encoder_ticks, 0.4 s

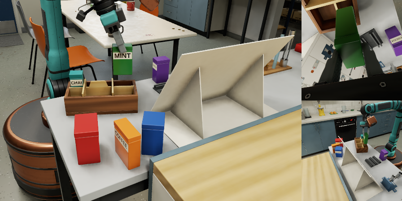R joints 39 -1 93 20 80 -68, 589 -331 1048, 32 17 -93, -46 89 0, 34. Base. Camera 951 -1110 1334, -27 83 -49, 94 33 3
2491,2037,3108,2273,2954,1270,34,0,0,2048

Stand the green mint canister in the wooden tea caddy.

2491,2036,3155,2276,2910,1254,0,0,0,2048
